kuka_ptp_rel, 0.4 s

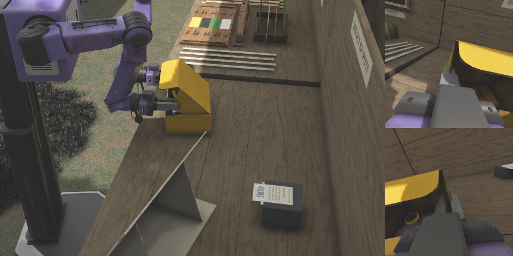R joints 98 -12 23 115 -34 141 -67, 467 -94 123, 100 -8 -5, -8 -100 -3, 16. L joints 98 -3 18 117 -48 138 -67, 481 133 120, 100 -1 -4, -1 -100 3, 2. Torso joints 812. Base. Camera 470 -1543 1011, 3 82 -56, 100 -4 0

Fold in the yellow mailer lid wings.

R: PTP_REL {A1 1.34, A2 -2.32, A3 -1.81, A4 5.59, A5 -1.05, A6 1.90, A7 -0.47}
R: GRIP(19.1)
L: PTP_REL {A1 -1.02, A2 -0.35, A3 -0.40, A4 -0.97, A5 -1.62, A6 1.70, A7 -1.26}
L: GRIP(0.0)
